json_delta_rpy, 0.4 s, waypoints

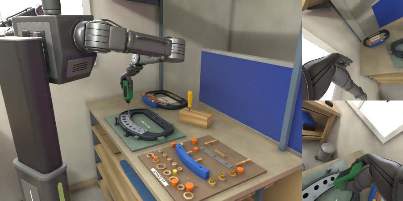R 456 -1 237, 0 0 -100, 12 99 0, 36, tips 14 11 105, 18 60 106, 3 59 106, -10 59 102, -23 53 92. L 384 402 488, 0 0 -100, -100 0 0, 81, tips 13 10 103, 18 -89 104, 3 -90 105, -11 -90 102, -24 -88 86. Base. Camera -530 -805 609, 79 52 -33, 54 -84 -2

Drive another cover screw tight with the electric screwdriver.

{"right": {"position": {"x": 7.0, "y": 11.0, "z": -1.2}, "rotation": {"roll": 0.3, "pitch": -0.6, "yaw": -0.4}, "grip": 0.26, "thumb": {"thumb_x": 1.4, "thumb_y": 41.5, "thumb_z": -15.6}, "index": {"index_x": -1.1, "index_y": -23.0, "index_z": -8.3}, "middle": {"middle_x": 0.5, "middle_y": -12.4, "middle_z": -4.9}, "ring": {"ring_x": 0.7, "ring_y": -5.9, "ring_z": -1.1}, "little": {"little_x": 0.1, "little_y": 0.9, "little_z": 0.0}}, "left": {"position": {"x": -0.6, "y": -0.3, "z": 0.3}, "rotation": {"roll": 0.1, "pitch": 0.3, "yaw": 0.0}}, "base": {"forward": 0.1, "left": 0.2, "turn_left": 0.0}}
